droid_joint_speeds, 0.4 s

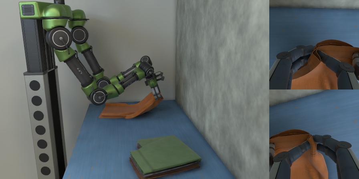R joints -28 23 94 29 -79 116, 604 97 939, 34 6 -94, -2 -100 -7, 2, tips 0 -11 142, 12 6 142, -12 10 144. L joints 9 16 105 48 -103 92, 606 210 940, 34 -7 -94, -2 -100 7, 1, tips 0 10 142, 12 -8 144, -12 -8 144. Torso joints 613. Base. Camera 528 -1546 1408, -5 97 -24, 100 4 -3

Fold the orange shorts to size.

[-0.05, -0.10, 0.14, -0.07, 0.05, -0.01, 1.00, 0.000, 0.000, 0.000, 0.000, 0.000, 0.000, 0.000, 0.000, 0.000, 0.01, -0.11, 0.15, 0.01, 0.05, -0.04, 1.00, 0.000, 0.000, 0.000, 0.000, 0.000, 0.000, 0.000, 0.000, 0.000, 0.000, 0.000, 0.000, 0.000]
